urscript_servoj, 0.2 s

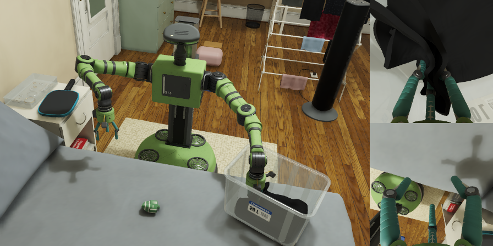R joints 120 61 -116 112 -80 78 -3, 461 -269 174, 13 5 -99, 77 -64 7, 89. L joints 88 39 -103 32 96 -78 -30, 602 468 64, 5 10 -99, 40 91 11, 24. Torso joints 375. Camera 1692 281 1222, -80 -11 -58, -18 98 6
servoj([2.0884, 1.0704, -2.0194, 1.9553, -1.4042, 1.3674, -0.0496]) # right
rq_move(33) # right
servoj([1.5367, 0.6805, -1.7982, 0.5629, 1.6699, -1.3591, -0.5226]) # left
rq_move(194) # left
set_torso([0.375])

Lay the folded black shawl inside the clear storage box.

servoj([1.5347, 0.6768, -1.7992, 0.5565, 1.6657, -1.3533, -0.5235]) # left
rq_move(215) # left
